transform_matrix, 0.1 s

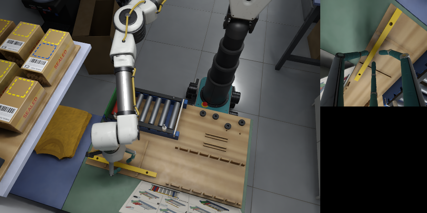R 711 -354 831, 0 0 -100, -100 0 0, 38, tips 0 -25 199, 22 13 200, -22 13 199. Base. Camera 921 -117 1765, -47 -14 -87, -26 96 -2
matrix: -0.004 -1.000 -0.001 0.711 -1.000 0.004 0.004 -0.354 -0.004 0.001 -1.000 0.831; gripper: 0.038; thumb: 0.000 -0.025 0.199; index: 0.022 0.013 0.200; middle: -0.022 0.013 0.199
base: 0.000 0.000 0.000

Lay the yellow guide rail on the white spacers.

matrix: -0.004 -1.000 0.000 0.711 -1.000 0.004 0.003 -0.355 -0.003 0.000 -1.000 0.823
